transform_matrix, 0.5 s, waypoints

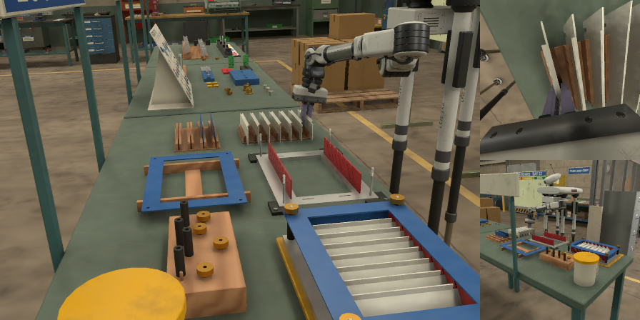R 565 15 43, 17 0 -99, 99 1 17, 6. Base. Camera 960 1506 488, -10 -93 -36, -99 12 -3
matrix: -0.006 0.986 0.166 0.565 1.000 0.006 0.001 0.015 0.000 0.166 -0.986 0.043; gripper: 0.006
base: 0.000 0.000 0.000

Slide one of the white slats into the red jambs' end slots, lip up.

matrix: 0.020 0.987 0.157 0.567 1.000 -0.020 -0.002 0.022 0.001 0.157 -0.988 0.111; gripper: 0.000
